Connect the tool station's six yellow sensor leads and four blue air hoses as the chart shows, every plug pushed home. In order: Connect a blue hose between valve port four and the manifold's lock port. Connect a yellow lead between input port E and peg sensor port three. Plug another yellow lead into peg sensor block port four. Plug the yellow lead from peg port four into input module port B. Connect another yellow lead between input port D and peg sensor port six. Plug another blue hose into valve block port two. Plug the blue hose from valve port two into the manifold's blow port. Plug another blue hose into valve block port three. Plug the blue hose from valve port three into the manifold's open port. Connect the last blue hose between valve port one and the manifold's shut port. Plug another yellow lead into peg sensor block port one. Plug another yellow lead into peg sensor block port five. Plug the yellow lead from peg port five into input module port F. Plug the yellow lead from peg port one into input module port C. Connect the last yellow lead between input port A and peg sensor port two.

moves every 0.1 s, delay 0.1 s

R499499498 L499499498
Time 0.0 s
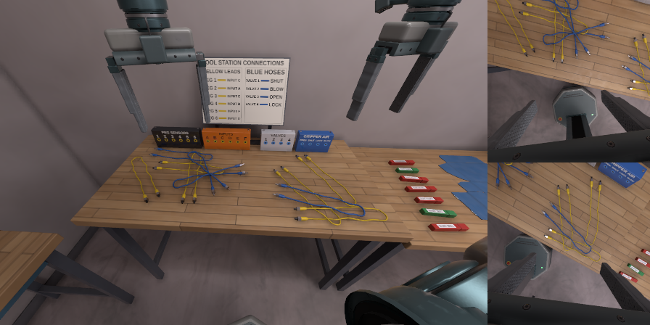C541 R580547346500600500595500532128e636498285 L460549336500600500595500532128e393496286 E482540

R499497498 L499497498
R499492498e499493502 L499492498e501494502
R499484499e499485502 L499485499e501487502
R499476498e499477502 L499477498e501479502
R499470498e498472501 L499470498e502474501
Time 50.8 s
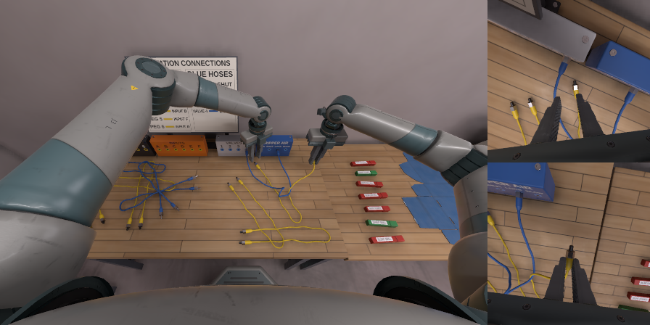C553 R575648361500600500600500501012e636580301 L512657373500600500584500554030e444550338 E500552

hold
L506511499
L513524498
L516536498e527531497
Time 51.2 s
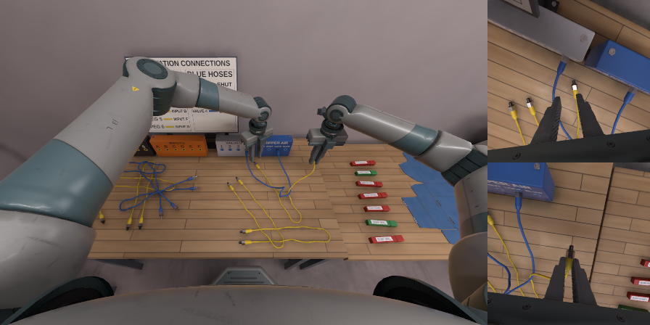C553 R575648361500600500600500501012e635580301 L514660374500600499584500554030e446553338 E500552

L514540498
L509537499501500500500
L503531498
L500519499
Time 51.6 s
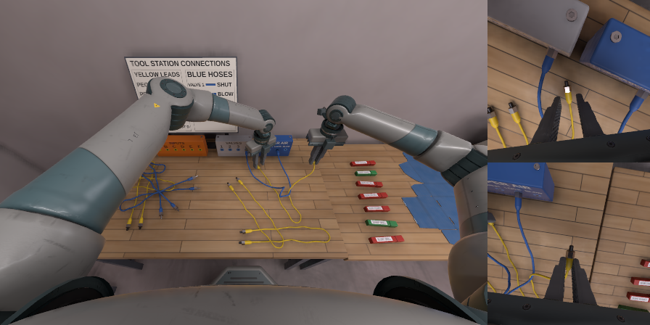C553 R575649361500600500600500501012e635580301 L517673373500600499584501554030e453563337 E500552

hold
L499502499
hold
hold
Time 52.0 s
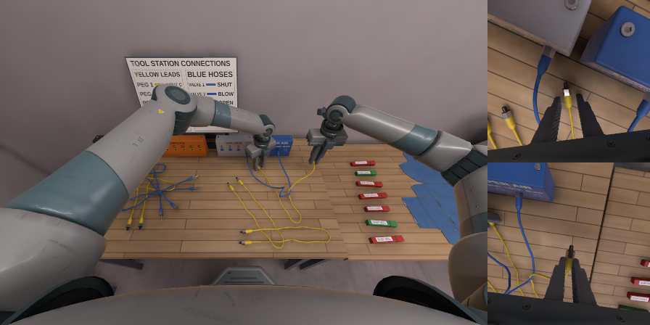C553 R575649361500600500600500501012e635580301 L518676373500600500584500554030e453565337 E500552

hold
hold
L499499499500500500470
hold
hold
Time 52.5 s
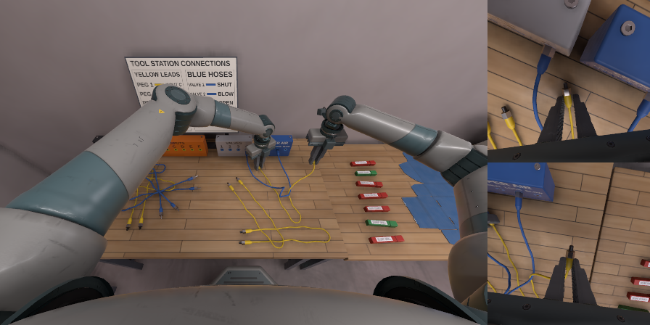C553 R575649361500600500600500501012e635580301 L518676373500600500584500554013e453565336 E500552

hold
L499492499
L499477499
R497496498 L495458498501501500500e489471504
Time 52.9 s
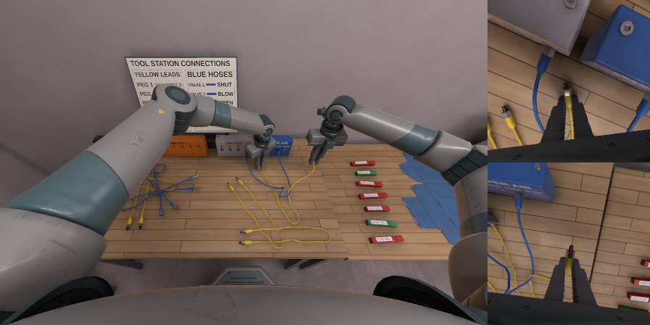C553 R575649361500600500600500501012e635580301 L518674373500600500584500554012e453563337 E500552

R492491498 L489439497500502500500e482454505
R484482497 L479428495500503500500
R475472496 L467425493499504500500
R467463495 L455429490499506500500
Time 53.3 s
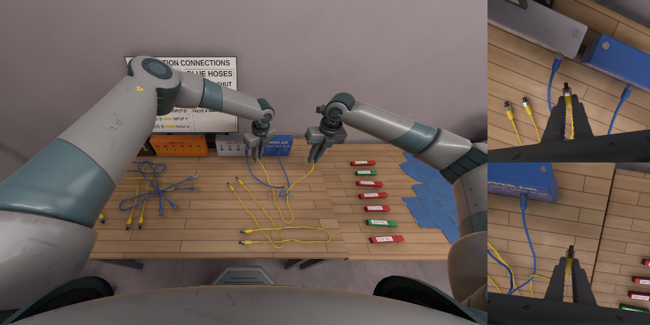C553 R571644360500600500600500501012e633579303 L512652372500600501586500551012e443546338 E500552

R460456494 L445434489499508500500e443453494
R456452494 L439439488499509500500e439455489
R454450494 L437441487499509500500e438459485
R452452493e472470531 L434446486499509500500e436464481
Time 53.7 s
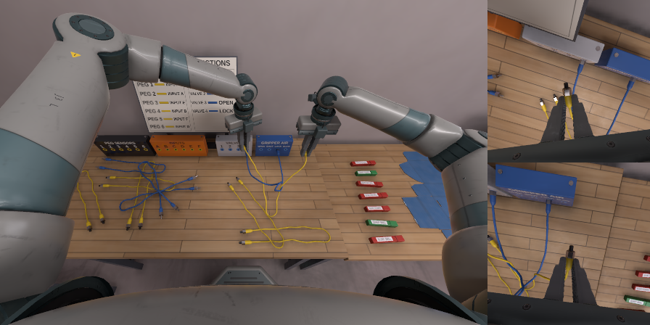C553 R558629359500600500600500501012e627574311 L494631369500600501590499543012e423529335 E500552

R450456492e469466531 L430451486499509501500e435471477
R446464492e466462531 L425460485499509501500e432478473
R443473492e461470530 L421470484499509501500e430486469
R440481492e457480529 L418479484499510500500e430493466
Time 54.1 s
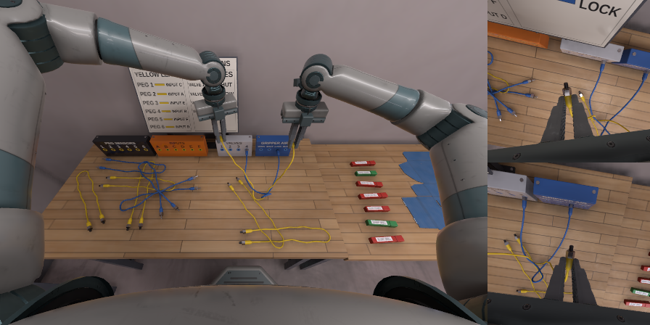C553 R540617357500600500600500501012e616563322 L470617365500600501594499533012e399520326 E500552

R439488492 L416487484499510500500e431499463
R439492492 L415491484499509500500e434503460
R439494492 L416493484499509501500e437506457
R439494491 L416493484499509501500e440509454
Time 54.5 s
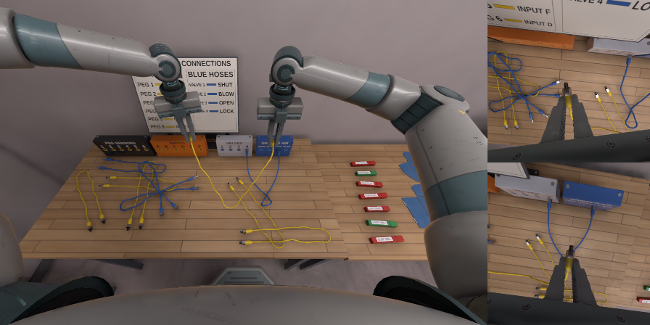C553 R520613354501600500600499501012e600560330 L442614360501600501597499523012e376520311 E500552

R439493491e448485519 L417493484500509501500e444511452
R440494491e448481516 L417493483500509501500e448512450
R440494492e446483514 L418493483500509501500e453513449
R440494492 L418494484500509501500e458516450
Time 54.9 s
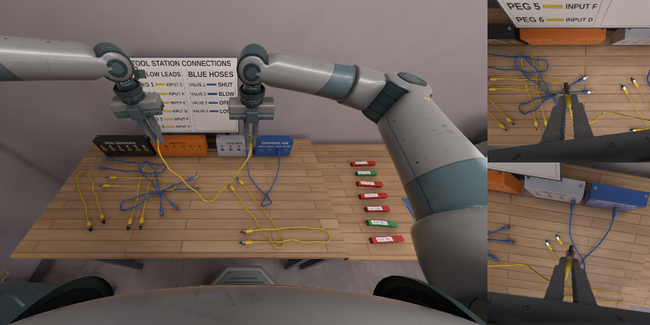C553 R500612352501600500600499501012e582555336 L414612355501600501599499512012e357524294 E500552

R441494492 L419494485500508501500e463518451
R446494492 L425494486500508501500e468524456
R455495493 L438494487499507501500e476523465
R468496495 L455495490
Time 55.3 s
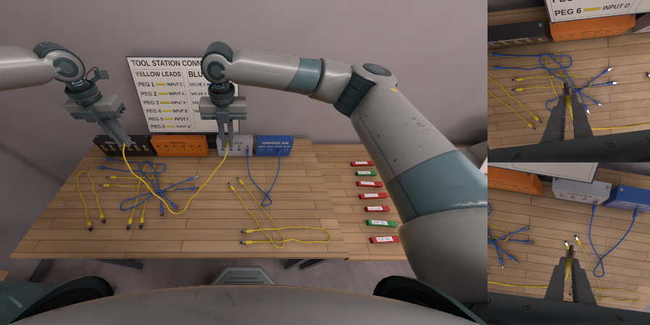C553 R482610350501600499600499501012e565553339 L389610351501600501600499502012e346531277 E500552

R483497497 L476497494
L491497497500501501500
hold
hold
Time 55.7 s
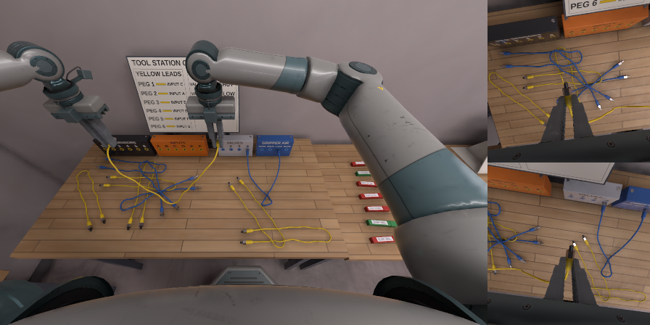C553 R477609350500600500600500501012e561552339 L383609349500600500600500500012e344533274 E500552

R501499498 L501499499
hold
hold
L502499499
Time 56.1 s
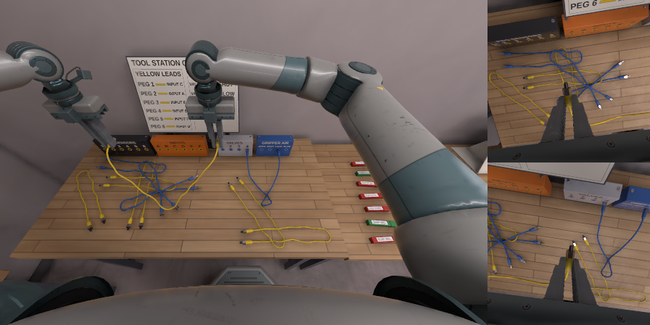C553 R477609349500600500600500501012e561552339 L382610349500600500600500500012e344533274 E500552

L503499499
R502499498
hold
hold
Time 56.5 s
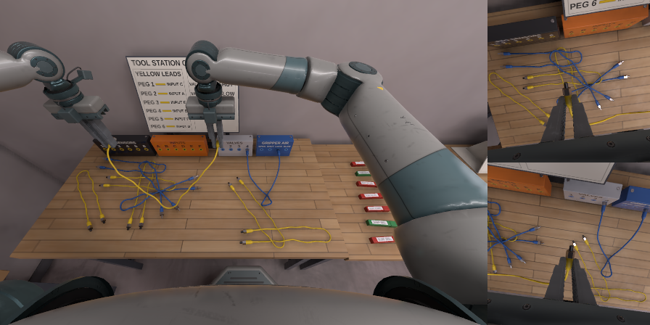C553 R477609349500600500600500501012e561552339 L383610349500600500600500500012e343533274 E500552

hold
hold
B501503500
B503511500
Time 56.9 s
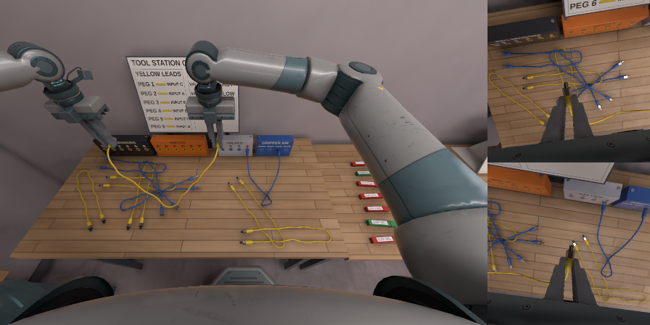C553 R477609349500600500600500501012e560552339 L383610349500600500600500500012e343533274 E500552

B506524500
B509536500
B511546500
B513551500
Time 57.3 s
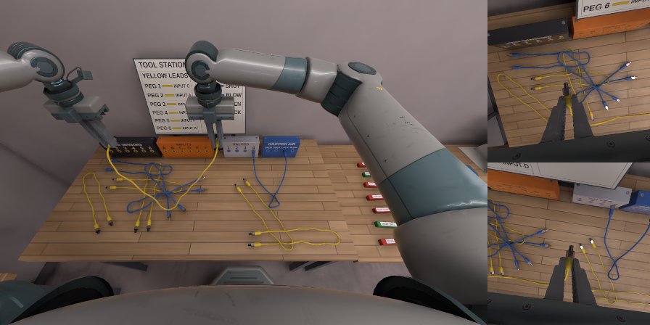C553 R476609349500600500600500501012e559553339 L382609350500600500600500500012e342533274 E500552

B513552500
B512549501
B510542501
B508532500
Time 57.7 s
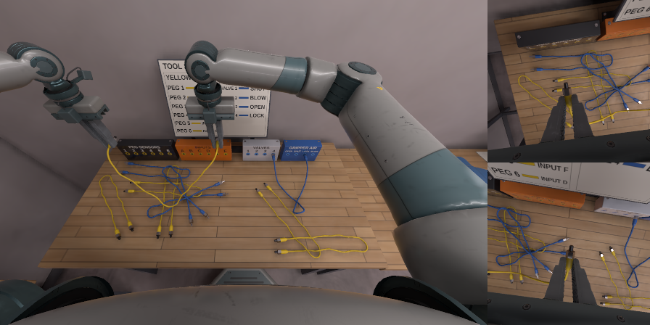C553 R478610349501600500600499501012e562552339 L384610349501600500600499500012e345533273 E500552

B505520500
hold
hold
hold
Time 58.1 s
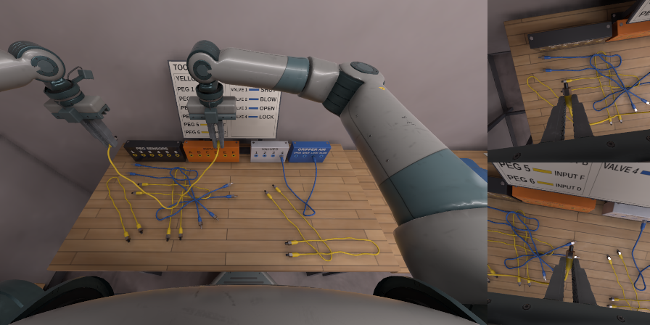C553 R478609349500600500600500501012e562552339 L384610349500600500600500500012e345533274 E500552

hold
hold
hold
hold
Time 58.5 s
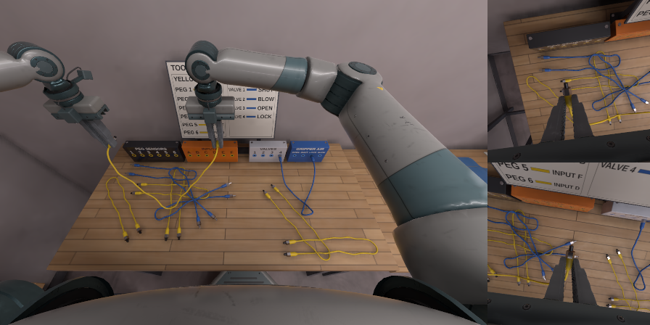C553 R477610349500600500600500501012e560552339 L383610349500600500600500500012e344533274 E500552

hold
hold
L502498498
hold
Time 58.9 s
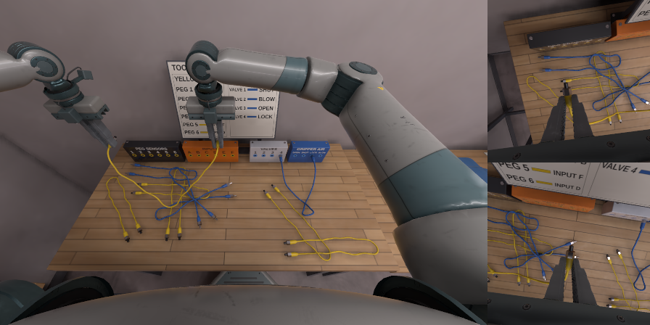C553 R477609349500600500600500501012e561552339 L383610349500600500600500500012e343533274 E500552

hold
hold
L501499499
hold
